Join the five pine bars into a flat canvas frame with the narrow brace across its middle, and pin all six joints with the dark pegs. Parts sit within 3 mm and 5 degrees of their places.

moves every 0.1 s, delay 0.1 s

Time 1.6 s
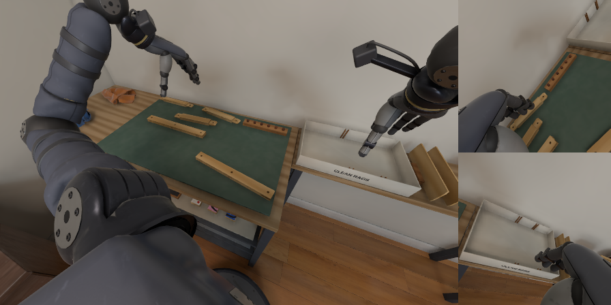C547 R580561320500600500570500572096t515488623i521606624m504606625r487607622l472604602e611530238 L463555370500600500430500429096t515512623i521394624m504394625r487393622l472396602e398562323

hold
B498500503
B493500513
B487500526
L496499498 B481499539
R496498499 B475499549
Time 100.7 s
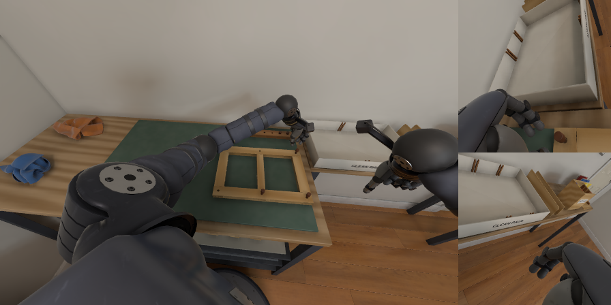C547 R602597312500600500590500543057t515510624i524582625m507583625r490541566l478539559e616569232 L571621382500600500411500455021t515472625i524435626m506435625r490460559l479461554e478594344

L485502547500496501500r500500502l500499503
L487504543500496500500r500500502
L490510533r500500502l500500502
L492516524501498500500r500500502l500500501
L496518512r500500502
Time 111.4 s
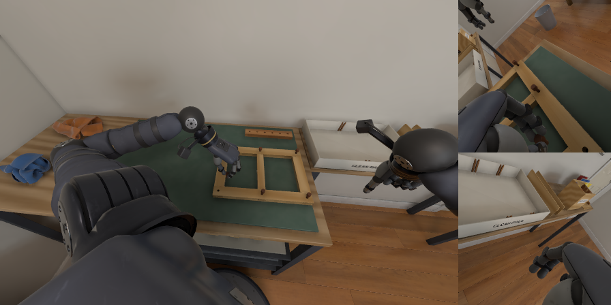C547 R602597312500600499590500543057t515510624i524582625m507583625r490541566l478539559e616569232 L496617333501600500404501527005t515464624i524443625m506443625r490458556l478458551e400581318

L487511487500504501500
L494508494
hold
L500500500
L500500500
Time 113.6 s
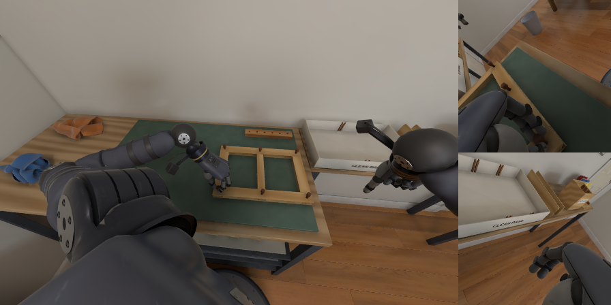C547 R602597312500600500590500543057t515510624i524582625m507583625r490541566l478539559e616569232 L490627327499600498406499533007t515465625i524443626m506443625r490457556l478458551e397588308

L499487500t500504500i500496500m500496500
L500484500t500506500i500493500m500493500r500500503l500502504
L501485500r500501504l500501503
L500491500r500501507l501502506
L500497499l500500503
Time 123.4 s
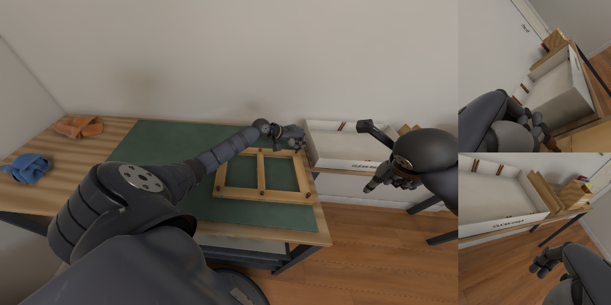C547 R602597312500600500590500543057t515510624i524582625m507583625r490541566l478539559e616569232 L577627379549587509414550486000t534436602i521458563m506460564r490462558l478463554e467612331

L499504500
L498509501499500500500
L498514501
L498519502
L498525501
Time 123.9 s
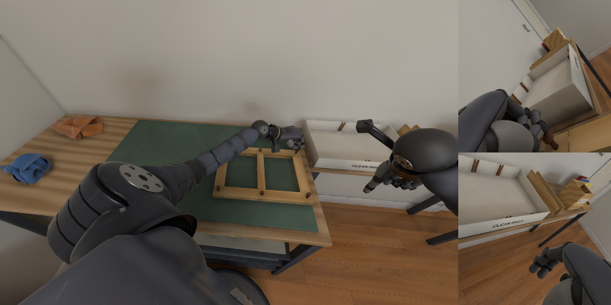C547 R602597312500600500590500543057t515510624i524582625m507583625r490541566l478539559e616569232 L576630380550586508415551485000t534432599i521457563m506460564r490462558l478463554e467612331

L499527501t500503503
L500522501t500504504
Lt499505505
Lt498506506
Lt497507507
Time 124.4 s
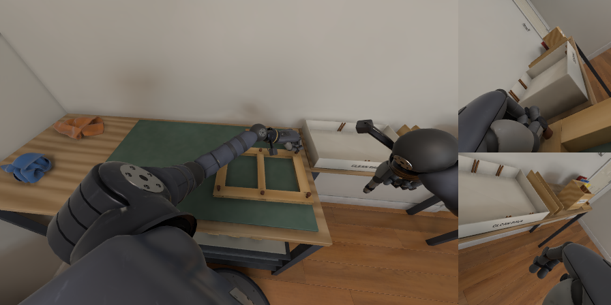C547 R602597312500600500590500543057t515510624i524582625m507583625r490541566l478539559e617569233 L576634381550586508415551485000t536429596i521457563m506460564r490462558l478463554e468613331

L501514500
L502502499t497508508
L504490497t496509508
L503484493501502500500t497510509
L500483488501504499500t500502502
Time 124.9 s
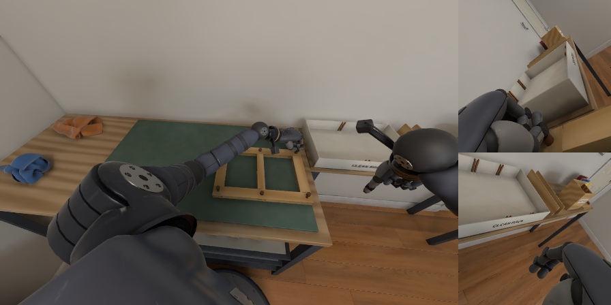C548 R602597312500600499590500543057t515510624i524582625m507583625r490541566l478539559e616569231 L576631379549587507414549485000t533437604i521458564m506460564r490462558l478463554e467612330

L498488476501508500500t502498498
L498494464500511500500t502496496
L498498458500514500500t501497497
L498500455500515500500
L497500454500516500500
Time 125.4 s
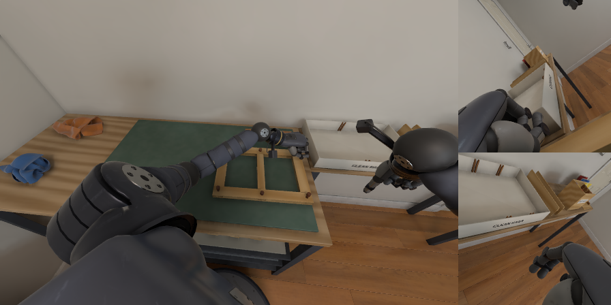C547 R602597312500600500590500543057t515510624i524582625m507583625r490541566l478539559e616569232 L576627362550587499413550502000t534436603i521458564m506460564r490462558l478463554e463613330

L497501453499516500500
L498501453499516500500
L498502453500516500500
L498501455500515500500
L498500458499513500500
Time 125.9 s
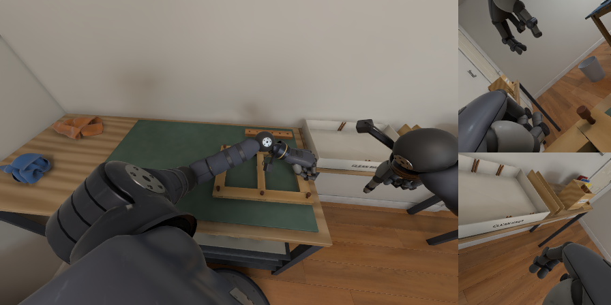C547 R602597312500600499590500543057t515510624i524582625m507583625r490541566l478539559e616569232 L574627336547587485418550527000t534436603i521458564m506460564r490462558l478463554e460616327

L498500469499510500500
L499501479500507500500
L500500490500504500500
hold
L500500500
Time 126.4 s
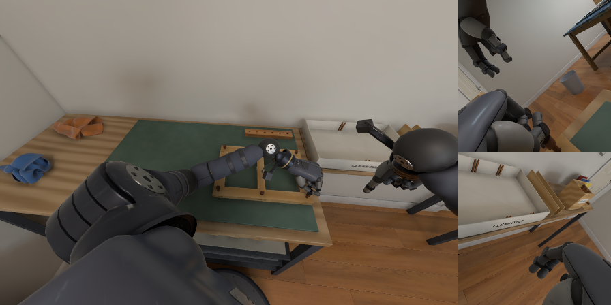C547 R602597312500600500590500543057t515510624i524582625m507583625r490541566l478539559e616569232 L574627323545587478422550539000t534436603i521458564m506460564r490462558l478463554e461617325

hold
L500501500
L501504500
L501509501
L500514502
L500518503
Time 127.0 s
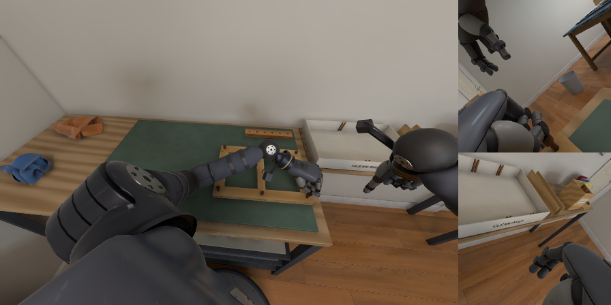C547 R602597312500600500590500543057t515510624i524582625m507583625r490541566l478539559e616569232 L574629323545586478423550538000t535433600i521458563m506460564r490462558l478463554e461618325

L500523503
L500524504t499503503
L500518503
Lt498505505
hold
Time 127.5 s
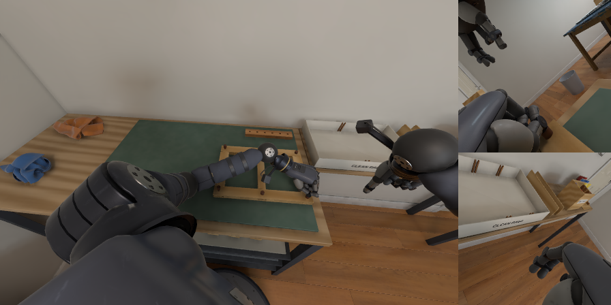C547 R602597312500600500590500543057t515510624i524582625m507583625r490541566l478539559e617569232 L574634325545586477423551538000t536428595i521457563m506460564r490462558l478463554e462619324

Lt497507507
L500512500t497508508
L500501497t497509509i499501500
L500488494t497510509
L494483496500501500500t497512509
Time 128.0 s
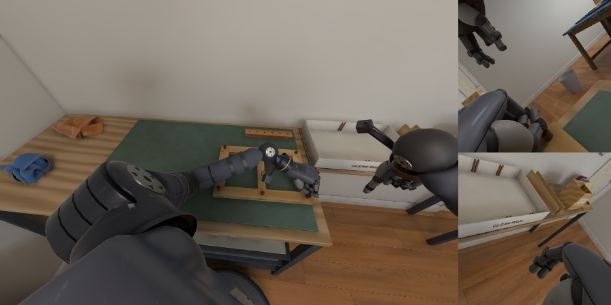C547 R602597312500600500590500543057t515510624i524582625m507583625r490541566l478539559e616569232 L574633324544587477422550538000t534432600i521457564m506460564r490462558l478463554e462618324

L485483499500502499500t500503502
L469488501500502499500t502498498
L456494503500503499500t502495496
L449498504500504500500
L447500505500505500500
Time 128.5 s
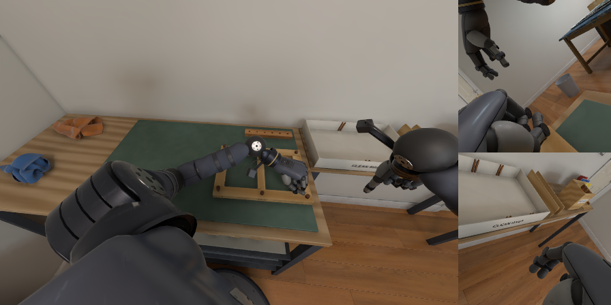C547 R602597312500600500590500543057t515510624i524582625m507583625r490541566l478539559e616569232 L559626324544586476424550541000t534436603i520458563m506460564r490462558l478463554e450616325

L446501505500505500500
L445501504500505500500
L445501504500504500500
L445501504500504500500
L445501504499505501500
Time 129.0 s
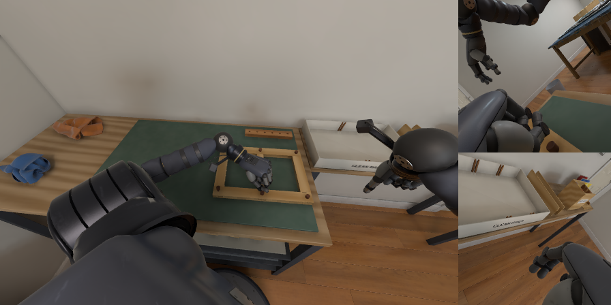C547 R602597312500600500590500543057t515510624i524582625m507583625r490541566l478539559e616569232 L529627326542586473428550547000t534436602i520458563m506460564r490462558l478463554e425608321

L445501505499505501500
L446501505500505500500
L449502504500504500500
L460502503500503501500
L473501502500503501500
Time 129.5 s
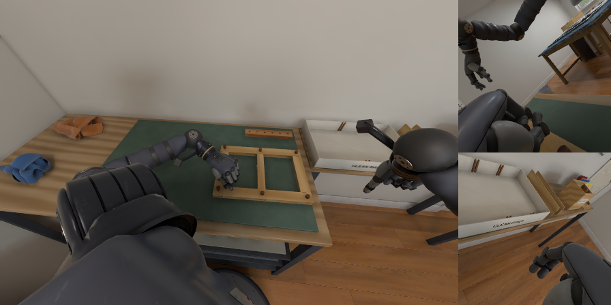C547 R602597312500600500590500543057t515510624i524582625m507583625r490541566l478539559e616569232 L501627328540586470432551552000t534435602i520458563m506460564r490462558l478463554e406598312

L487500502
L496500501
hold
hold
L500505500
L500511501
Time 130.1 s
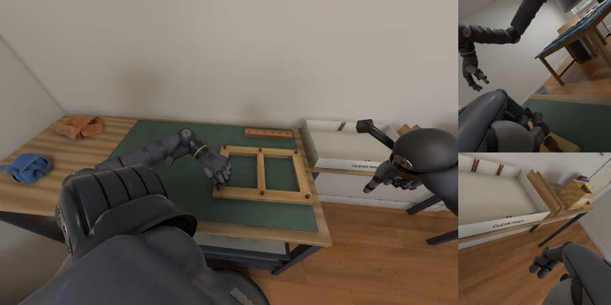C547 R602597312500600500590500543057t515510624i524582625m507583625r490541566l478539559e616569232 L496627328539587469432550554000t534435602i520458563m506460564r490462558l478463554e403596309

L500515502
L499519503
L499523504t500503503
L499523504
L499518502t499505505
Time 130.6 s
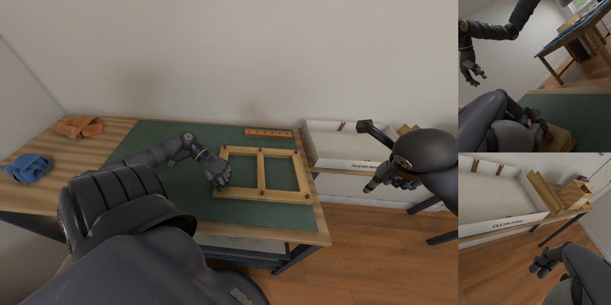C547 R602597312500600500590500543057t515510624i524582625m507583625r490541566l478539559e616569232 L496633330539586468432550554000t535430597i520457563m506460564r490462558l478463554e405599310

Lt498508508i500501500
Lt497510509
Lt497511510
L500512499t497513511
L501500496t496514512
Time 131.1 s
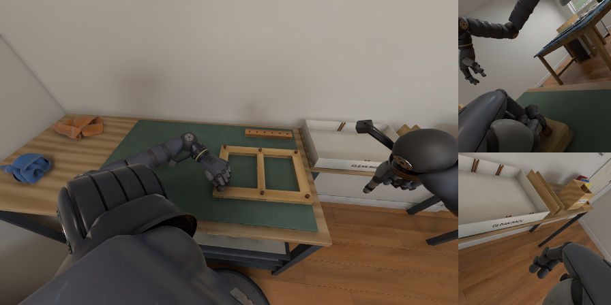C547 R602597312500600500590500543057t515510624i524582625m507583625r490541566l478539559e616569232 L495634331538587468432550554000t536427594i521457564m506460564r490462558l478463554e405599311

L501488495501499500500t496516512i499500500
L501483501500498499500t496514511
L500484510500496499500t499506505
L501489523500492499500t502496498e500495505
L502494536500488499500t503493495
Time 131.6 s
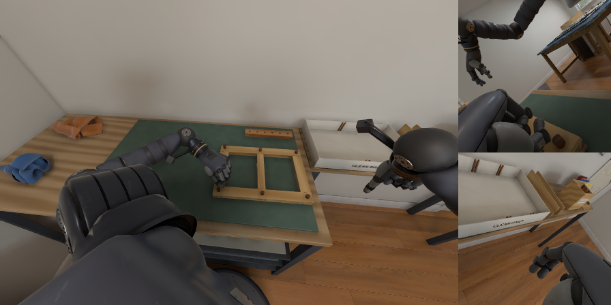C547 R602597312500600500590500543057t515510624i524582625m507583625r490541566l478539559e616569232 L496628332540587470429550551000t532442607i520457563m506460564r490462558l478463554e404597310

L503497545500486500500
L502499547501485500500
L502500548501484500500t500498499
L503500548500484500500t500499499
L503500548500484500500e509498513
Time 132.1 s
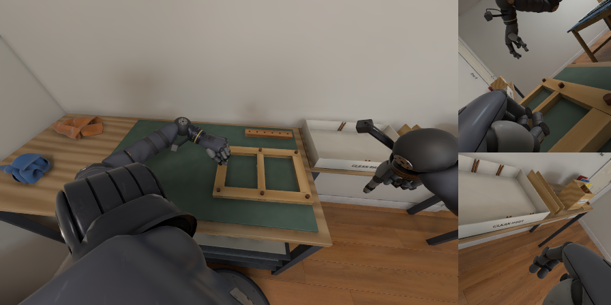C547 R602597312500600500590500543057t515510624i524582625m507583625r490541566l478539559e616569232 L497627357547587482419550530000t534435602i520457564m506460564r490462558l478463554e407597315

L503500547501484500500e508497513
L502501543501485500500
L502501538501487500500
L502502529501490500500
L501504520500493501500
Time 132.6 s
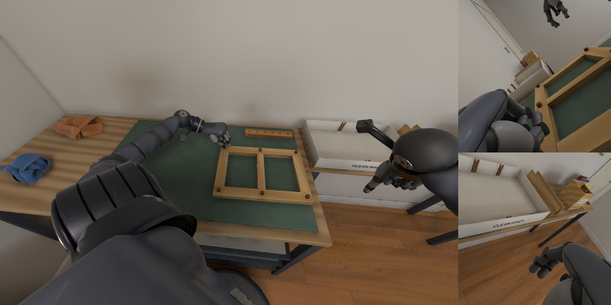C547 R602597312500600500590500543057t515510624i524582625m507583625r490541566l478539559e616569232 L498627381550587495414550507000t534435602i520457564m506460564r490462558l478463554e413597322

L501503510
L500500503501499500500
hold
L500500499
hold
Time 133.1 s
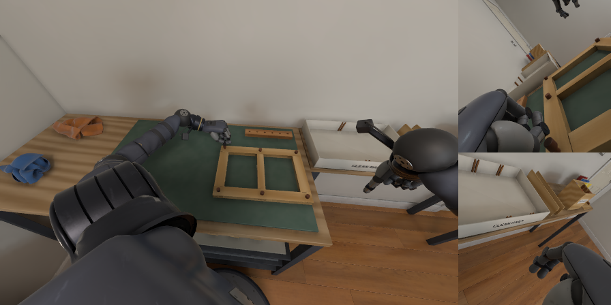C547 R602597312500600500590500543057t515510624i524582625m507583625r490541566l478539559e616569232 L499628385550587498413550504000t534435602i520457564m506460564r490462558l478463554e414597323

hold
L500505500
L500509500
L500513501
L499517502
L499521502
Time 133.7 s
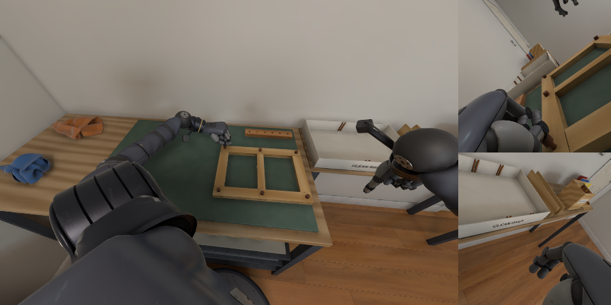C547 R602597312500600500590500543057t515510624i524582625m507583625r490541566l478539559e616569232 L499630386550587498413550504000t535433600i520457563m506460564r490462558l478463554e416599323

L498521502t500503503i501501500
L499519501
L500517500t498506507
hold
Lt497510509
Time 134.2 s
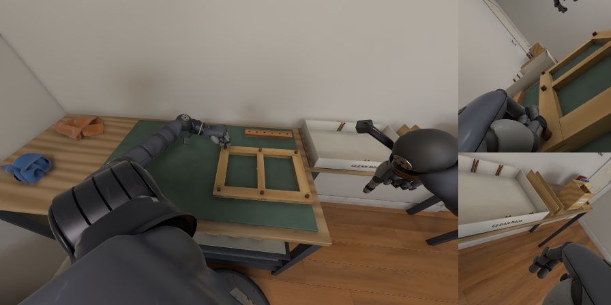C547 R602597312500600500590500543057t515510624i524582625m507583625r490541566l478539559e616569233 L498634387550586498414550503000t536428596i521457563m506460564r490462558l478463554e418601324

L501513499t497512510
L502501498t497513511i499500500e496498499
L503489497t497512510e492492500
L502481498t497512509
L500474498t499505503
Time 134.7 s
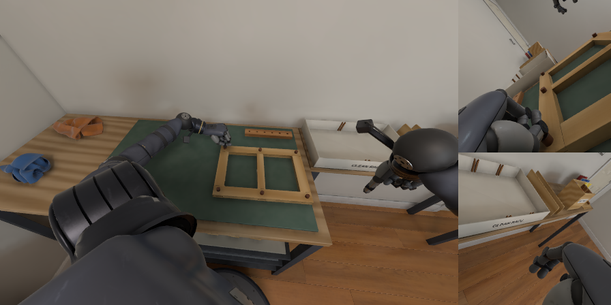C547 R602597312500600499590500543057t515510624i524582625m507583625r490541566l478539559e616569232 L499632386549587497413549503000t534436603i520457563m506460564r490462558l478463554e415598323

L496467494501500502500t501497498
L491462489501500507500t502494496
L485468483500500512500t502495496
L481476478500500516500t501497497
L479482475501501518500
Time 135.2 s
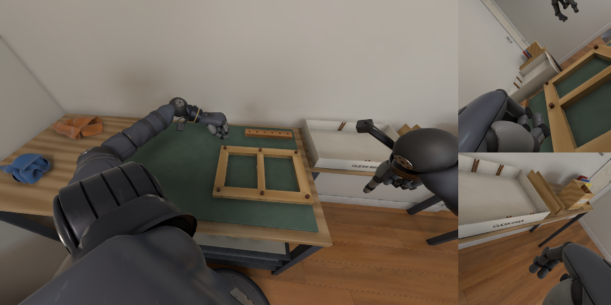C547 R602597312500600499590500543057t515510624i524582625m507583625r490541566l478539559e616569232 L495615381540591498409540503000t534436603i520457563m506460564r490462558l478463554e407587323

L479484475501501518500
L479485476500500518500
L480486478500500517500
L484489483500500514500
L489493488500500509500
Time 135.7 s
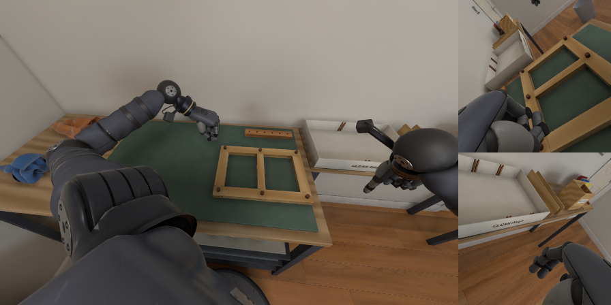C547 R602597312500600499590500543057t515510624i524582625m507583625r490541566l478539559e616569232 L482607368509600500400509504000t534435602i520457563m506460564r490462558l478463554e399578319

L495496494
hold
L500500500499501501500
hold
L500500500500500500500
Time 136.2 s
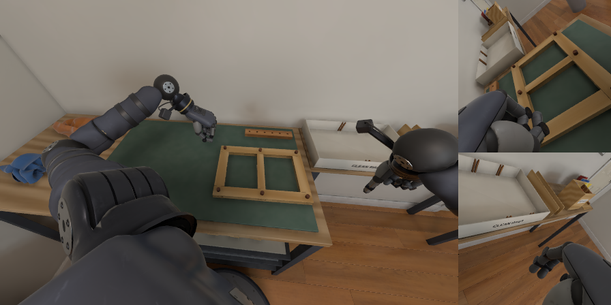C547 R602597312500600500590500543057t515510624i524582625m507583625r490541566l478539559e616569232 L479605365500600499400500504000t534435602i520457563m506460564r490462558l478463554e399578319

hold
Li500501501
Lt500505505i499505512m500501504
Lt497523518i500500540m499502521r500500501
Lt494551524i503471559m500474553r500499503l500499501
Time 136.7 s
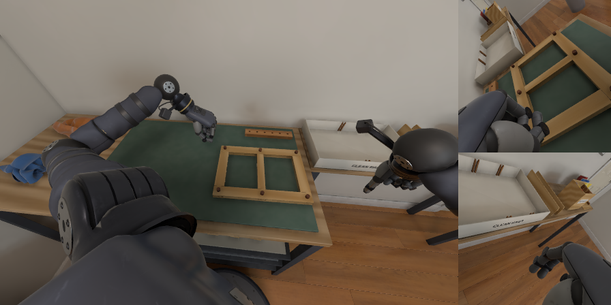C547 R602597312500600500590500543057t515510624i524582625m507583625r490541566l478539559e616569232 L479605365500600499400500504000t534436603i519459566m506460565r490462558l478463554e399578319

Lt484565516i508436547m501441555r500498506l501499503
Lt484555504i504441522m501441537
Lt487532497i498464501m501460510r500499504l500499504
Li498487497m500480500r500499503l500499503
Lr500499501l501499501
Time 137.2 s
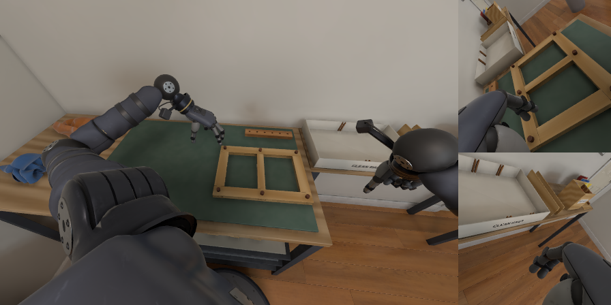C547 R602597312500600500590500543057t515510624i524582625m507583625r490541566l478539559e616569232 L479605365500600499400500504091t517508624i524400626m506404626r490461564l479462558e399578319

Lr500499501l501499501
R499500500500499500500 L501501500t499493501i500505501m500505500
R495502501500497500500 L506506500t500489501i500512501m500512500e500494503
R489506502500494500500 L511511501500501500500t500485501i500513501m500512500
R481509504500489500500 L514515502500502500500t500488500i500510500m500512500
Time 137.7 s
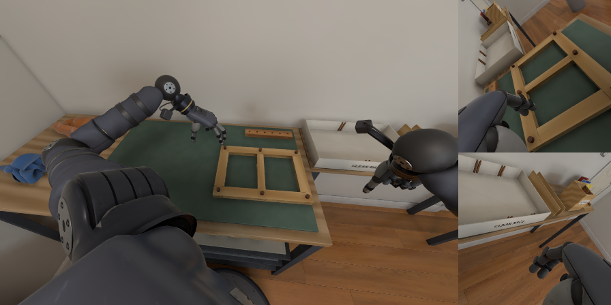C547 R601598312500600500589500545057t515510624i524582625m507583625r490541566l478539559e616569232 L480606365500600499400500504090t515505624i523401626m506400625r490460566l479461560e399576319

R474512505500485500500 L515517502t500489500i500510500m500512500
R471513506500483500500 L516518502501501500500t500495500i500502500m500503500
R470513506500483501500e497505503 L515517502501501500500t501481499i500509500m500509499r500500498l500500498
R470513506500483501500e497505503 L514517501500501499500t500498500i500503500m500504500r500501500l500501500
R470514506500482500500e496506504 L512517501500501499500
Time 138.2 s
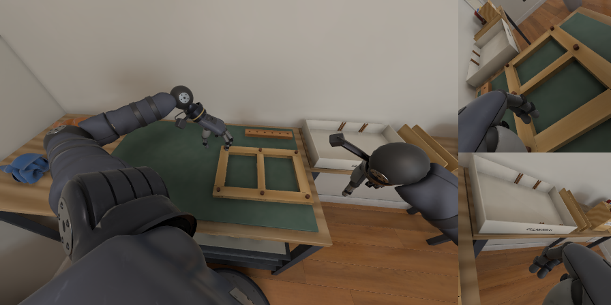C547 R588604315500600499574500567057t515510624i524582625m507583625r490541566l478539559e614573233 L488615366499600500400499507060t515489625i523414626m506413625r490459566l479461560e401571325

R470514506501482500500 L510517501i500500499r500500501l500500501
R470514506501483501500 L508517501501501500500
R470513505500483501500 L506517501t500501500
R470513506500482500500 L504517500
R470514506500482500500 L501516500
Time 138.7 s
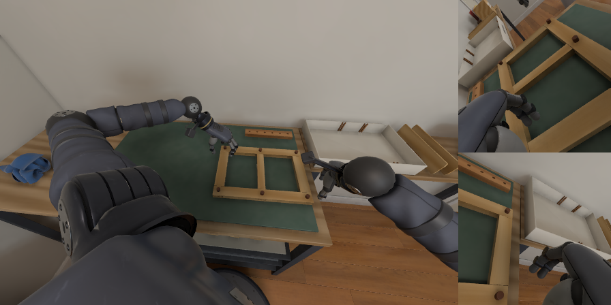C547 R571611318500600500548501588057t515510624i524582625m507583625r490541566l478539559e612577236 L493624367500600500400500509057t515489625i523417625m506417625r490460566l479461560e404564330

R471514506501483500500 L500516500e504488506
R471515505501484500500 L501515499500500499500
R474516505500485501500 L501513499
R478519504500487501500e494505505 L500508500
R483523503500490500500
